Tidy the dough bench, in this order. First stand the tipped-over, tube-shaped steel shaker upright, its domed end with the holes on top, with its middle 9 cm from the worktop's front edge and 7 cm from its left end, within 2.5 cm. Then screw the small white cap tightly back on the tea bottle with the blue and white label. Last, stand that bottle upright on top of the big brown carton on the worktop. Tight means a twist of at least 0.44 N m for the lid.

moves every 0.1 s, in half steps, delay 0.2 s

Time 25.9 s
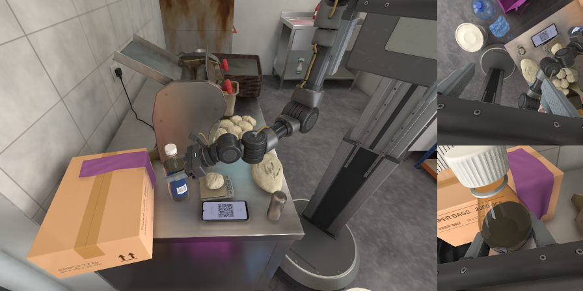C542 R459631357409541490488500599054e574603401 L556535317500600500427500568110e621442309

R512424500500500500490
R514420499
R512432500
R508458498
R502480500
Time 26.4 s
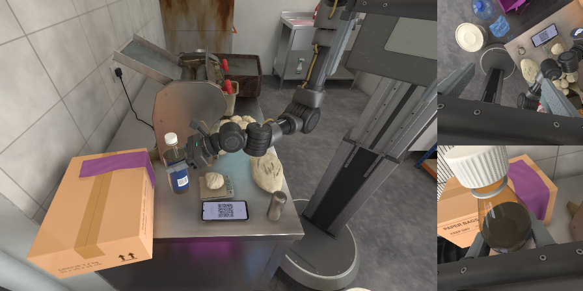C542 R461619358410542490489500599054e575603400 L556535317500600500427500568110e621442309

hold
hold
hold
R524494485500494502500 L506502499500476500460
R548490466500486502500 L507506496500450500460
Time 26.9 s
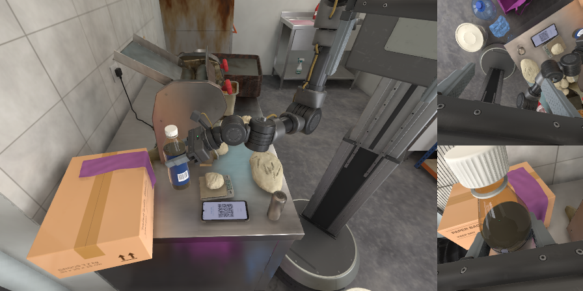C542 R462614358410542490489500599054e576603399 L556535317500600500427500568110e621442309

R577488448500478500500 L511512496500422500460
R593484435500472500500 L513516495500402500460
R606482428498466500500 L513516493500390500468
R612482427498464502500 L513516493500386500500
R615484432500464502500e543504544 L513518493498384500500
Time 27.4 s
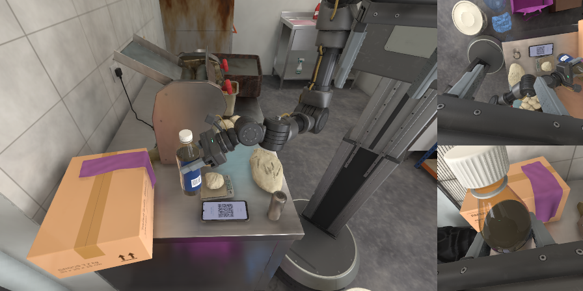C542 R476612349412542477475499597054e585604401 L558537316500600500403500523077e620444303

R619484434500462500500e532504551 L511518496498382500500
R620482436500462500500e534502546 L511518496500384500500
R622482437500462500500 L511518496500384500500
R622482437500460502500 L513518493500384500500
R624482439500460500500 L513516493500384500500
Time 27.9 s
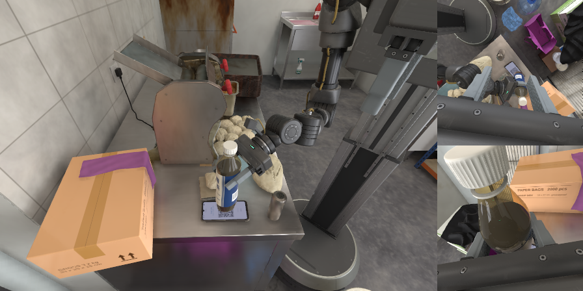C542 R505608331424541450445500584054e597605411 L560542315500600500431500427059e618451293

R623482441498460500500 L513516493500386500500e495526474
R625482441498460500500 L511518496498384500500e495526476
R626484445500460502500 L511518496498384500500e495528474
R628480446500460500500 L511518496500382500500e495532473
R621482452500462500500 L511518494500384500500e500520480
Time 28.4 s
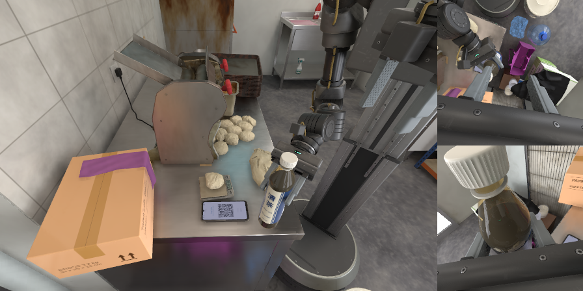C542 R537604316445541427420500560054e606604418 L563547313500600500528500404059e617459285

R612484456500466500500e495502505 L511518494500384500500e502512487
R581488468500476500500e476506505 L511516496500384500500e501516484
R551490482500484500500e476506503 L512518498500382500500e501514485
R523496493 L509520496500384500500e502512487
R508498498 L509520494500384500500e501518484
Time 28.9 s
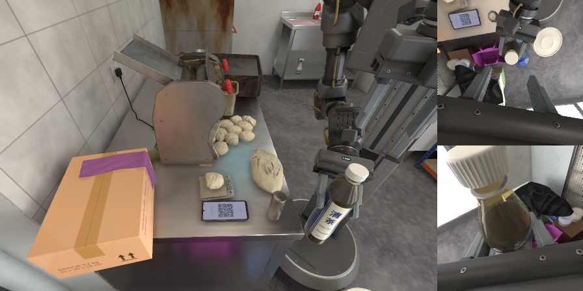C542 R567600304470541414405500533054e606604420 L566552311500600500599500487059e617465279

L511522494500384500500e501516485
L513524493500384500500e502514487
L513526495500386500500e499520486
L511526496500390500500e498530480
L507522496502410500500e499524484
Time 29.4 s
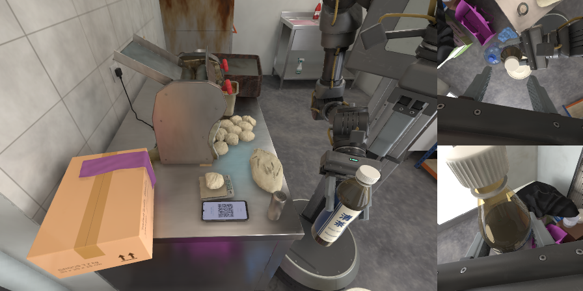C542 R568600303472541413405500531054e606604420 L569557310500600500569500572059e617468276

L505516497502434500500e501502496
L504510499500462500500e501492504
hold
hold
hold
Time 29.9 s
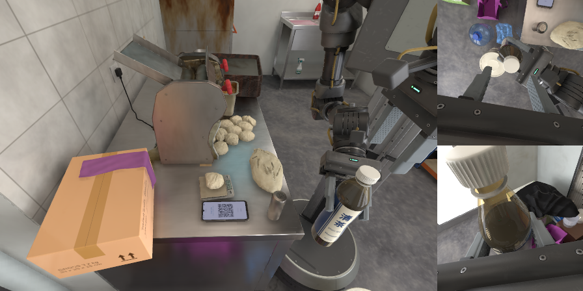C542 R568600303472541413405500531054e606604420 L570562309500600500504500600059e617471274

hold
L502518502500500500495
L503538504
L501554504
L500556502
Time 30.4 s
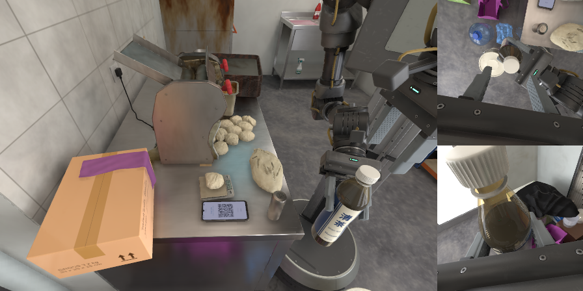C542 R568600303472541413405500531054e606604420 L570563309500600500504500600059e617472274

L500546502
L500530502500500500460
L500512502500500500460
L502504502500500500460
L502500502
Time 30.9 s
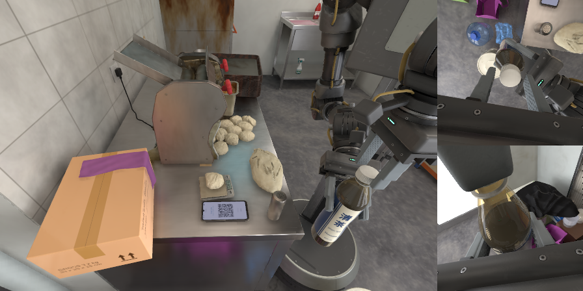C542 R568600303472541413405500531054e606604420 L570575309500600500504500600040e613481273

L502500502500504500500
L500500500500520500500
L500502500500540500500e499490506
L502502502500568500500
L502502502500590500500
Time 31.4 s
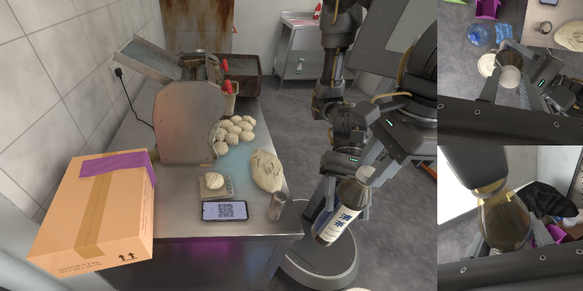C542 R568601303472541413405500531054e606604419 L570576309500600500514500599032e613481273

L502502502500600500500e500480512
L500502502500602500500
L500500500500602500500
L500500500500600500500
L500502502500600502500e500482512
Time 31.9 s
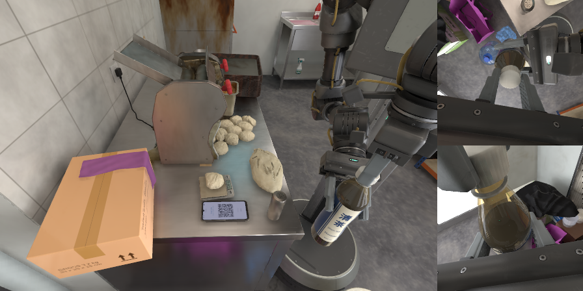C542 R568601303472541413405500531054e606604419 L570576309500600500576500564032e613477275

L502502502500602502500
L502502502500604500500
L500502502500602500500e499482515
L500502502500600500500
L500502502502600500500
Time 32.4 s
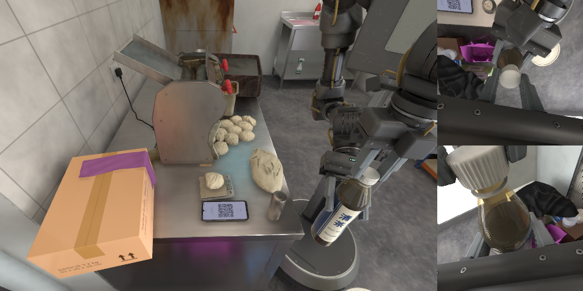C542 R568601303472541413405500531054e606604419 L571576309500600500598500478032e613472279

L500502502502602500500e501482514
L502502502502602502500
L502502502502602502500
L500502502500602500500e499494506
L500502502500602500500
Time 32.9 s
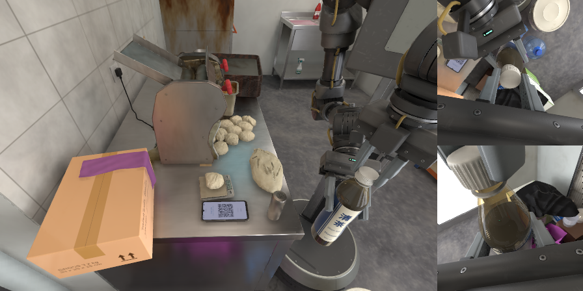C542 R568601303472541413405500531054e606604419 L570576309500600500543499410032e612467283

L500502502502602500500
L500502502502602500500e500508492
L500502502502600500500
L502502502502582500500
L502502502500564500500
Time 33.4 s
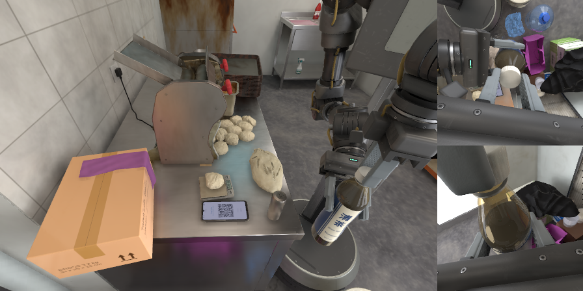C542 R568600303472541413405500531054e606604419 L570576309500600499454499411032e612466285

L500502502500546500500e499506494
L500502502502534498500e499516484
L500502502502528500500
L502502500500528500500
L502502502500528500500
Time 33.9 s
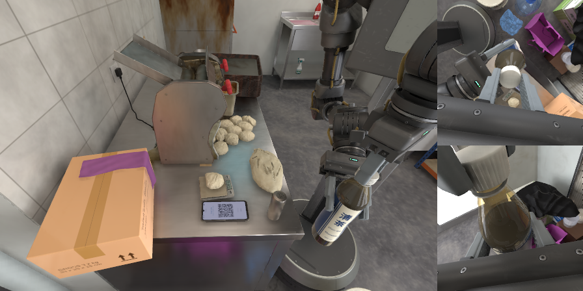C542 R568600303472541413405501531054e606604420 L570577309500600500413500450032e612467284

L503502504500528498500
L501502504500530498500
L500502502500530498500
L502502500502530500500
L502502500502528500500e501506494
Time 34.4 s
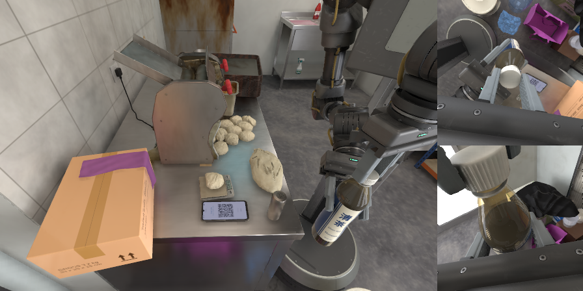C542 R568601303472541413405500531054e606604420 L570577309500600499404499471032e612466285

L504502501500524498500e500512490
L502502502500516498500
L503502504500512498500
L501500504500512498500
L501500504500512498500
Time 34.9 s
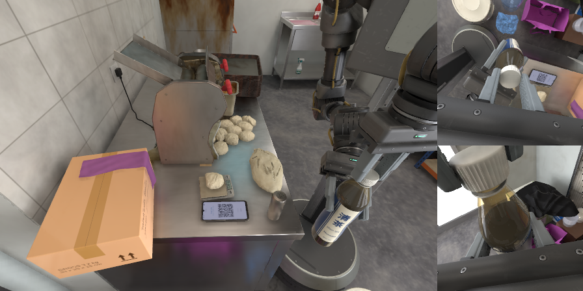C542 R568601303471541413405501532054e606604420 L570577309499600500400499492032e613467283

L503502504502512498500
L504502501502518498500
L504500501500526498500
L502500502500524498500
R500498502500500500500 L500500502500498500500
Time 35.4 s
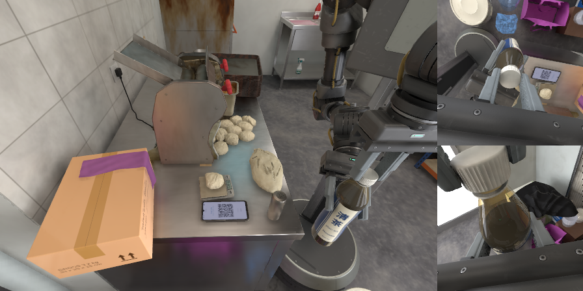C542 R568601303471541414405500532053e607604419 L570577309499600500400499501032e612467284

hold
hold
hold
hold
R500496502500504500500 L502498500500496500533
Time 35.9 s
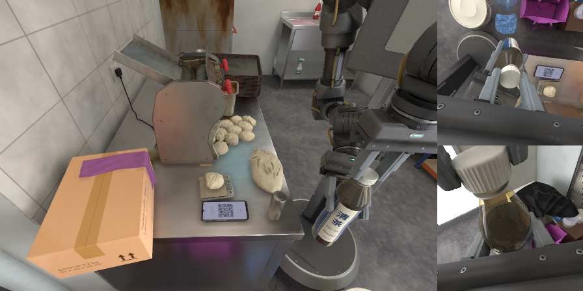C542 R568600303472541413405500531053e606604420 L570577309499600500400499506032e612467284

hold
hold
R498498502500506500500
hold
hold
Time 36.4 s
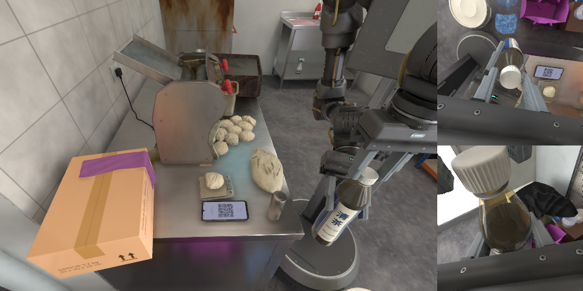C542 R568600303471541414405500532053e607604419 L570577309499600500400499505048e613467284

R502498500500498500500
L500484502
R498498502 L500464502
R486496503500502500500 L500446500
R470494504500506500500 L502436502
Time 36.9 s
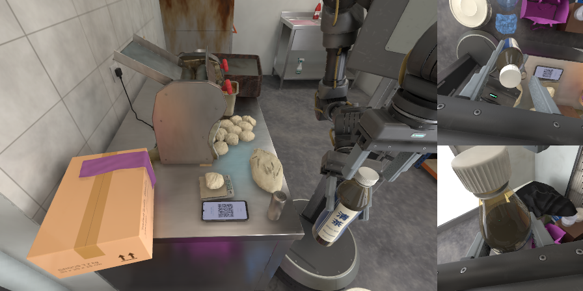C542 R568601303470541414406500533053e608604419 L570575309499600500400499504065e614464284

R436490505500514500500 L502440502
R399488506500524500500 L500454500
R375488506500528500500 L498474500
R363488509500532500500
R360488513500534500500
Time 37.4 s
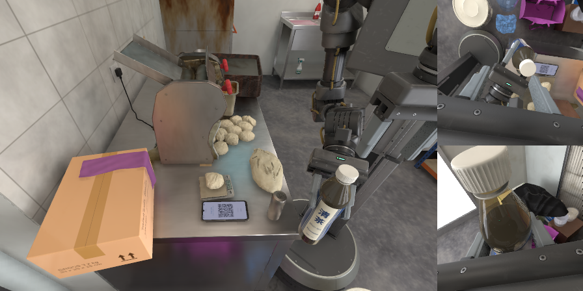C542 R556599304462541417409500542053e604604415 L571562309499600500400499504065e619457285

R363488517500534500500
R365488518500534500500
R365488520500534500500
R364486523500534500500
R364484525500536500500
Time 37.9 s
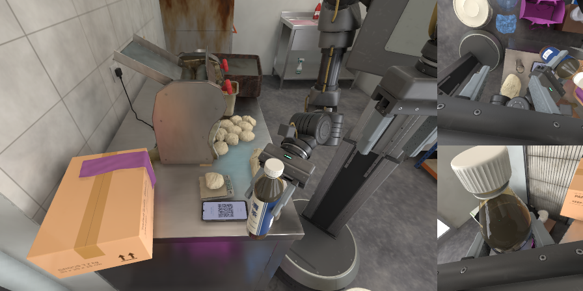C542 R516597307438541434427500568053e589604398 L570561309499600500400499504065e619456285

R367482526500536500500
R369478528500534500500
R370472532500534500500
R370468536500534500500
R373468539500534500500
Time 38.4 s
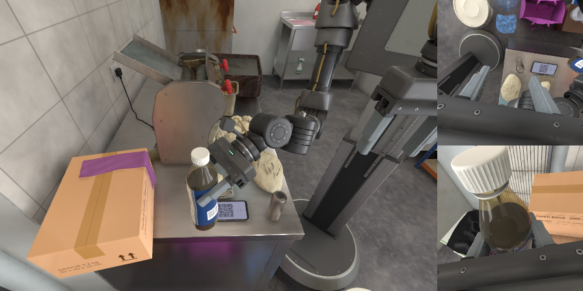C542 R484594312422541453449500586053e575600386 L570561309499600500400499504065e619456285

R374466543500532500500
R377464547500532500500
R377460551500532500500e406442470
R378468553502532500500
R380480554500532500500
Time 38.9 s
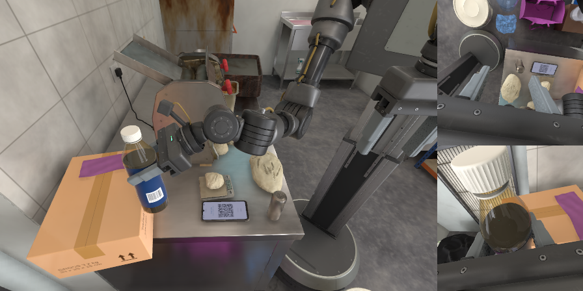C542 R450587322412541478476500597053e554588375 L570561309499600500400499504065e619456285

R403510544500524500500
R431538532500516500500
R463546518502510500500
R487530509
R500512502500500500500
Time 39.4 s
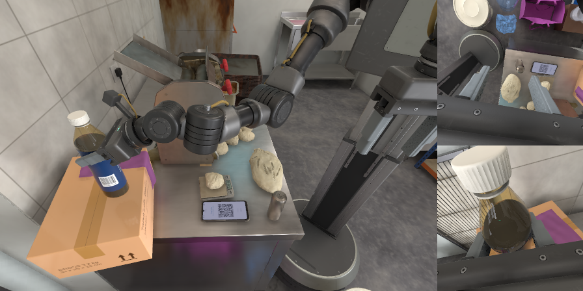C542 R421589333409541500500500600053e534573370 L570561309499600500400499504065e619456285

R504502501
hold
hold
hold
hold
